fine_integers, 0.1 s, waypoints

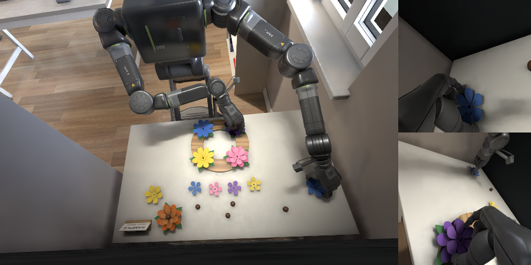R 303 246 52, 1 0 -100, 80 60 0, 38, tips 15 10 125, 15 82 125, 7 43 68, -10 41 61, -22 40 55. L 606 533 19, 0 0 -100, -87 -50 0, 49, tips 15 -3 125, 15 -90 126, 6 -44 74, -9 -40 66, -22 -39 59. Base. Camera 786 154 868, -49 -8 -87, 4 99 -12
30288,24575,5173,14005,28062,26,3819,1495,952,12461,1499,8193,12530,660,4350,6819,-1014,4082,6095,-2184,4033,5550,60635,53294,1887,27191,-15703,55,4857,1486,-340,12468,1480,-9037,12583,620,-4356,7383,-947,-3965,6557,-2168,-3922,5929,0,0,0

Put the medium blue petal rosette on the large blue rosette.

30254,24526,5005,14022,28138,-46,2393,1518,1368,12459,1542,7931,12519,658,4346,6882,-1028,4043,6121,-2149,4033,5548,60619,53321,1883,27211,-15621,-134,4894,1497,-306,12466,1484,-9059,12581,621,-4359,7368,-948,-3966,6569,-2157,-3922,5934,-26,-40,0
